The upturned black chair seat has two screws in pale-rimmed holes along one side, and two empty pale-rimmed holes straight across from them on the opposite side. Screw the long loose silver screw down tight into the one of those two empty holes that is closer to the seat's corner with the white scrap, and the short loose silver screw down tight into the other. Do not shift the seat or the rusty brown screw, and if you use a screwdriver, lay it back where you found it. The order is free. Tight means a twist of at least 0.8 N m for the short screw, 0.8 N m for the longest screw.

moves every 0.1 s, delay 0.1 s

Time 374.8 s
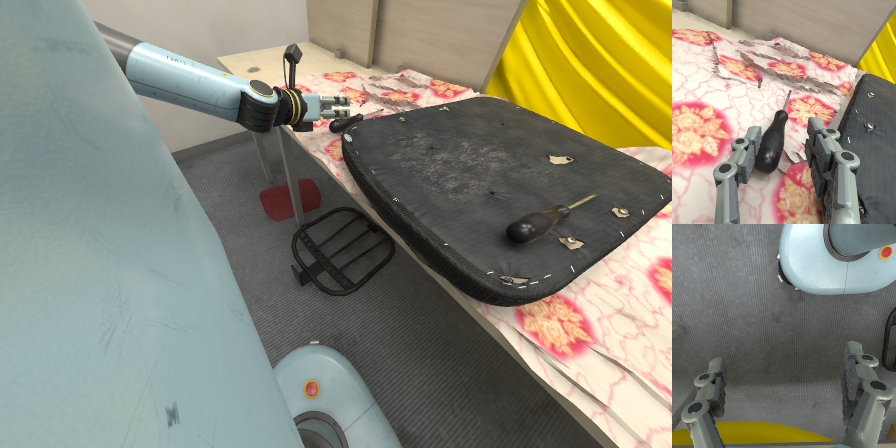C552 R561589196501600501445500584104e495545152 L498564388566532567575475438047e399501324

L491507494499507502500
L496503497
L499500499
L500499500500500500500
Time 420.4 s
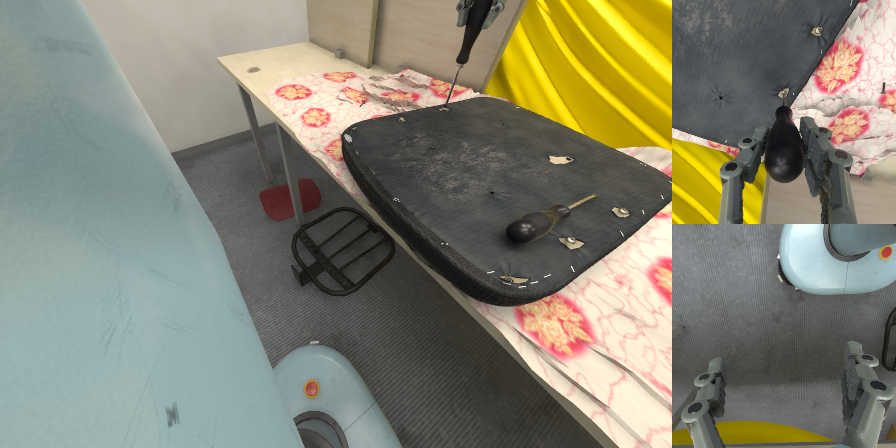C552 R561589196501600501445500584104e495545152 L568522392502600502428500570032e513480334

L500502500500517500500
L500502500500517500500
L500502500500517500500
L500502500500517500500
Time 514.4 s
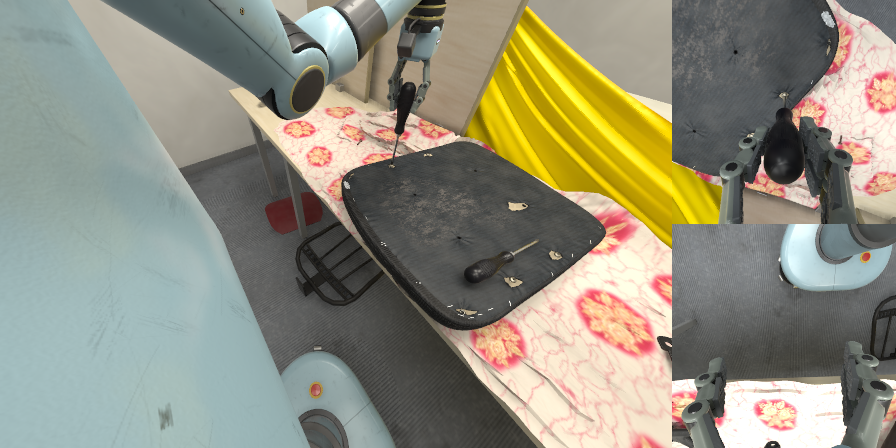C552 R562589196501600501445500584104e496546153 L538557379501600500416501554031e482523328

L499502500500512500500
L499502500500512500500
L499503500500512500500
L499502500500512500500
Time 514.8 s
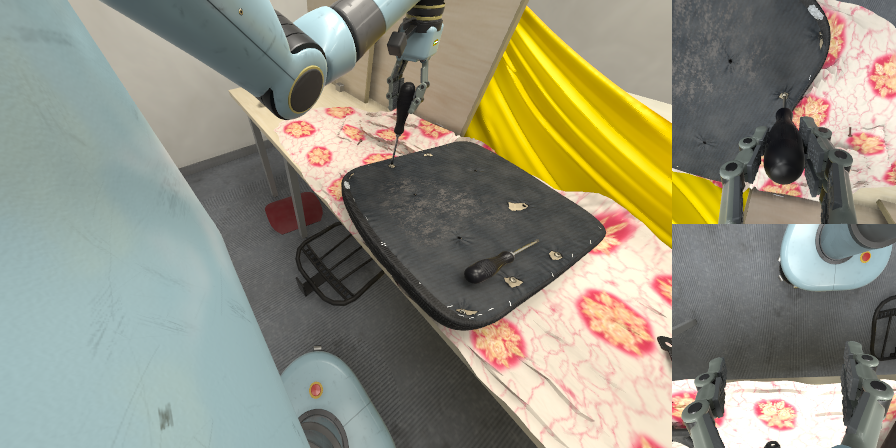C552 R562589196501600501445500584104e496546152 L538557379501600499426501567031e481524328

L500500500500512500500
L499501500500512500500
L499502501500512500500
L500499500500498500500
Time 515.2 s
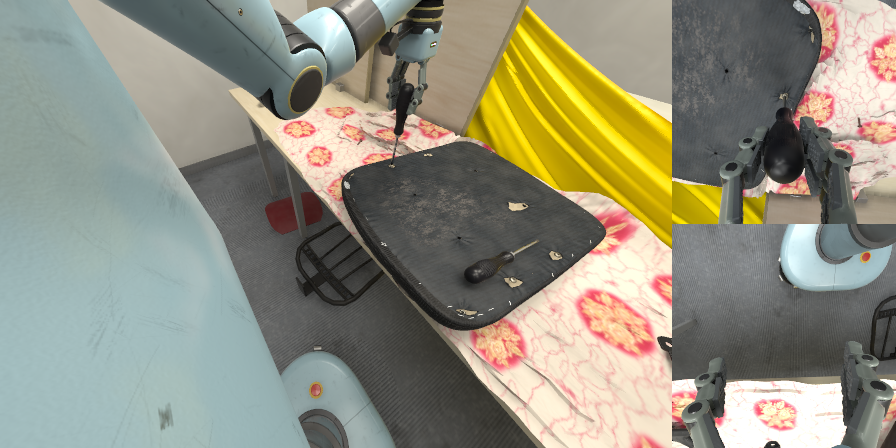C552 R562589196501600501445500584104e496546153 L538557379501600499436501577032e481523328

L501499499
hold
hold
hold
L499499499500500499506
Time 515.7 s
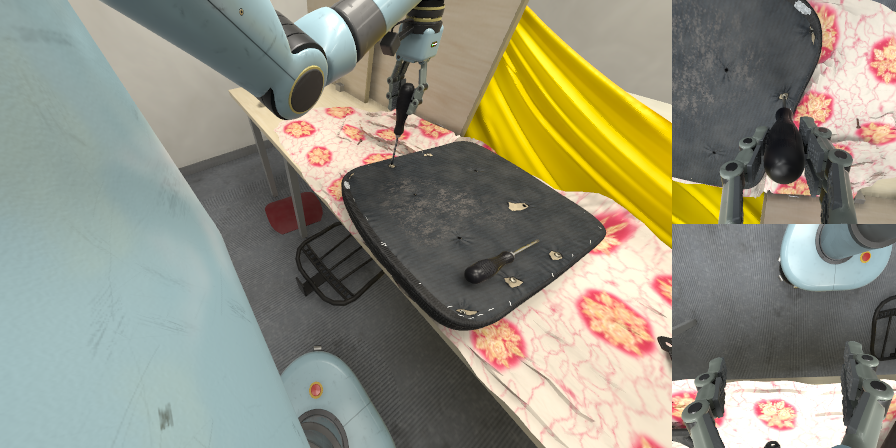C552 R562589196501600501445500584104e496546153 L538557379500600500433500574031e482523328

hold
L501500501499499500500
L501500501499493500500
L500501500499485499500
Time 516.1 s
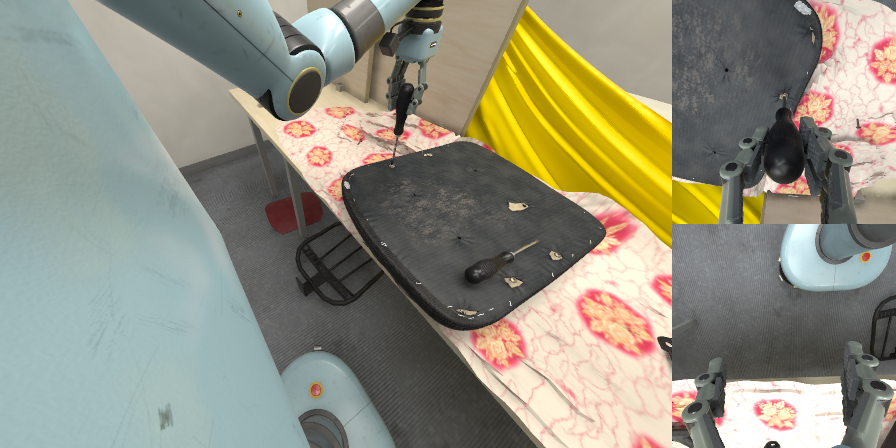C552 R562589196501600501445500584104e496546153 L538557380500600499432501573032e482523328

L500502498500481499500
L499503500499481499500
L500504500499481500500
L500505500499480500500
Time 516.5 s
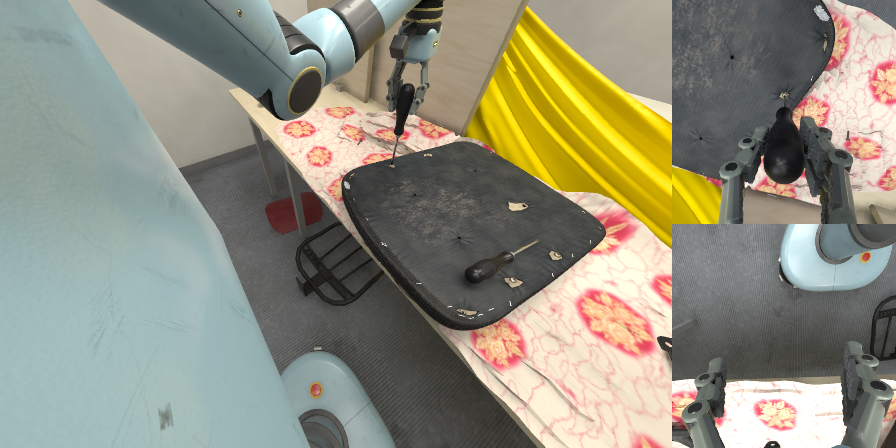C552 R562589196501600501445500584104e496546153 L538558380502600499416502554032e481523329

L500506499499480500500
L500506499499480500500
L499506500499480500500
L499506500499482500500
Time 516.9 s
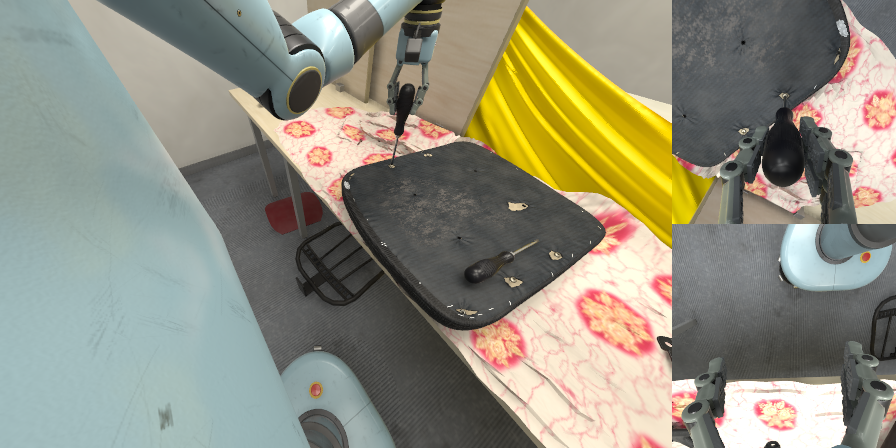C552 R562589196501600501445500584104e496546153 L538559380502600499404503528032e481524329

L499506500499488500500
hold
hold
hold
